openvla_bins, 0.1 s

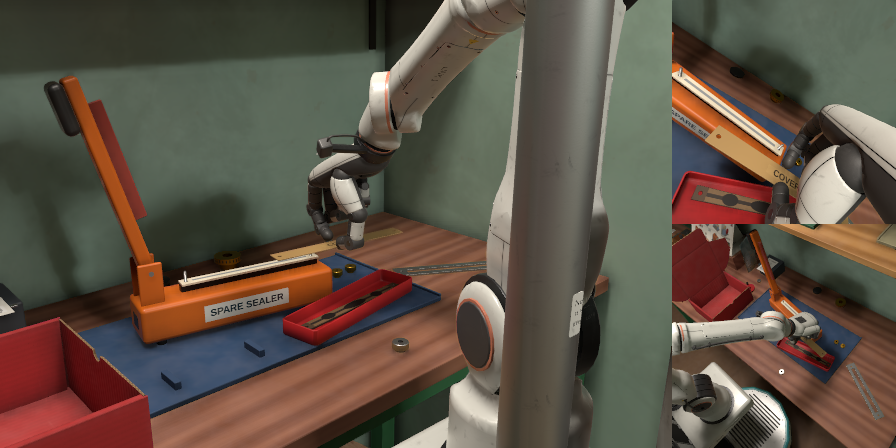R 0 36 1129, 1 94 33, -53 -28 80, 12, tips 24 42 155, 25 87 157, 9 64 89, -15 61 79, -31 60 72. Camera 507, -1 -95 -30

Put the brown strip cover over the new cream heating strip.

109 128 128 128 129 128 0 128 128 128 128 128 128 128 128 128 128 128 128 128 128 128
